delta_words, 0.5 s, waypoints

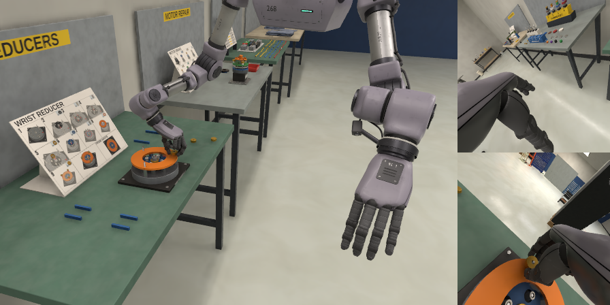R -198 598 1152, 0 100 0, 100 0 -9, 22, tips 15 28 125, 22 65 126, 5 65 126, -11 40 66, -27 38 59. L 251 392 474, 0 100 0, 57 0 82, 96, tips 15 12 123, 26 -105 124, 5 -106 125, -16 -106 122, -40 -102 103. Base. Camera 692, 1 46 89, 100 -3 0

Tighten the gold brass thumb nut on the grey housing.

R right 1 down 1 cw 48 close 14t501510497i500494498m500496498r500500497l500500497 L right 0 B500500500
